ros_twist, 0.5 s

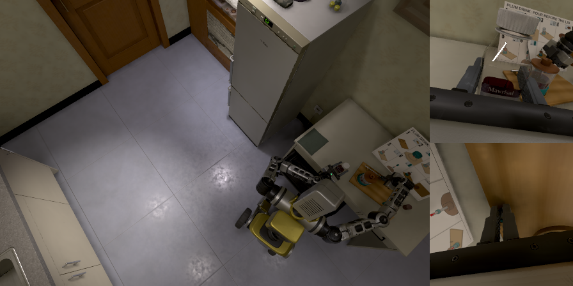R 642 -398 35, 31 18 -93, -95 8 -30, 6. L 492 -114 133, 91 -42 3, -42 -91 0, 55. Base. Camera -333 283 1679, 27 23 -94, 62 -79 -1

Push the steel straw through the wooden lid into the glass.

right_twist: {linear: {x: -0.001, y: 0.001, z: 0.085}, angular: {x: -0.12, y: -0.08, z: 0.09}}
right_gripper: {position: 0.000}
left_twist: {linear: {x: 0.000, y: 0.000, z: 0.000}, angular: {x: 0.00, y: 0.00, z: 0.00}}
left_gripper: {position: 0.045}
cmd_vel: {linear: {x: 0.000, y: 0.000}, angular: {z: 0.000}}
